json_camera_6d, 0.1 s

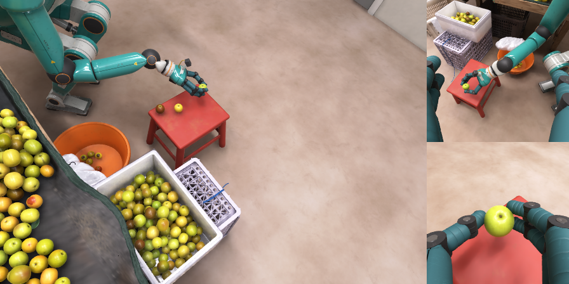R -41 -220 1161, 81 36 46, 0 79 -61, 24, tips 0 -22 145, 12 18 146, -12 21 147. L -80 -601 911, -40 92 2, -91 -40 14, 126, tips 0 75 145, 12 -74 147, -12 -74 147. Camera 1241, 14 -49 -86
{"right": {"position": [-0.041, -0.220, 1.161], "rotation": [0.587, -0.495, -0.640, -0.003, 0.789, -0.614], "gripper": 0.024, "thumb": [0.000, -0.022, 0.145], "index": [0.012, 0.018, 0.146], "middle": [-0.012, 0.021, 0.147]}, "left": {"position": [-0.080, -0.601, 0.911], "rotation": [-0.133, -0.041, -0.990, -0.908, -0.396, 0.138], "gripper": 0.126, "thumb": [0.000, 0.075, 0.145], "index": [0.012, -0.074, 0.147], "middle": [-0.012, -0.074, 0.147]}}

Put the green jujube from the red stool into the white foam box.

{"right": {"position": [-0.046, -0.216, 1.149], "rotation": [0.590, -0.456, -0.666, -0.090, 0.783, -0.616], "gripper": 0.009, "thumb": [0.000, -0.013, 0.142], "index": [0.012, 0.013, 0.145], "middle": [-0.012, 0.013, 0.145]}, "left": {"position": [-0.080, -0.601, 0.911], "rotation": [-0.133, -0.041, -0.990, -0.908, -0.396, 0.138], "gripper": 0.126, "thumb": [0.000, 0.075, 0.145], "index": [0.012, -0.074, 0.147], "middle": [-0.012, -0.074, 0.147]}}
